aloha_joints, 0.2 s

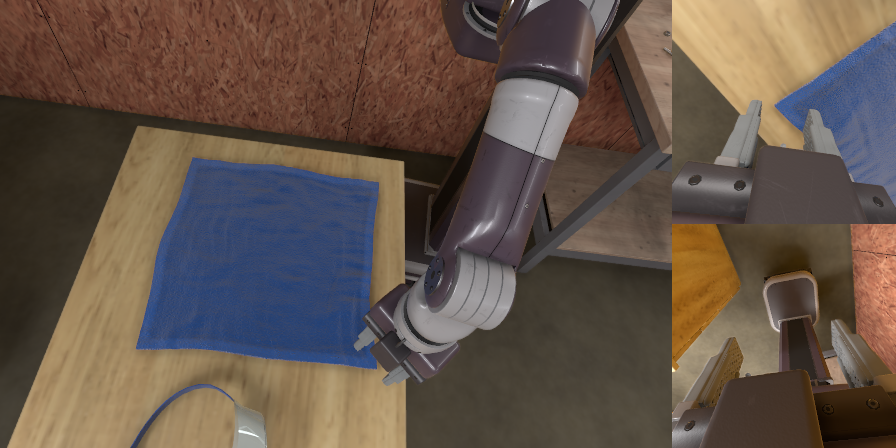R joints -35 16 -1 114 0 52 34, 350 13 1246, 0 0 -100, 0 -100 0, 94. L joints 82 69 -2 56 10 52 -37, 169 758 1062, 15 8 -99, 78 -63 7, 46. Torso joints 889. Camera 268 916 1635, -1 -51 -86, -98 -17 12
[1.436, 1.197, -0.038, 0.984, 0.177, 0.906, -0.642, 0.49, -0.602, 0.276, -0.023, 1.984, 0.001, 0.905, 0.601, 1.00, 0.889]

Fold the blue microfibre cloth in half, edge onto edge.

[1.431, 1.248, -0.032, 0.948, 0.170, 0.891, -0.637, 0.49, -0.602, 0.275, -0.023, 1.984, 0.001, 0.905, 0.601, 1.00, 0.889]
